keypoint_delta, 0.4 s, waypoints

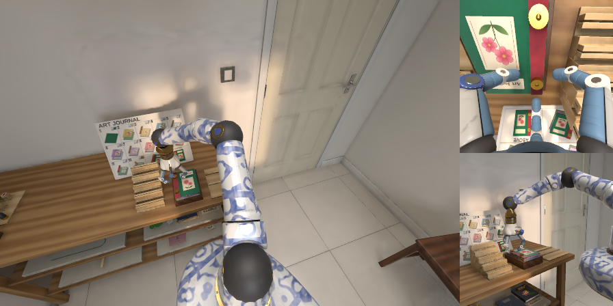R -273 717 566, 0 100 1, -98 0 20, 63, tips 0 -37 139, 32 18 139, -38 22 142. Base. Camera 1603, 0 70 71, 100 0 0

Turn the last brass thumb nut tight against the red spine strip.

R521454487496501501504501500t500500500i500500500m505497498 B500500500
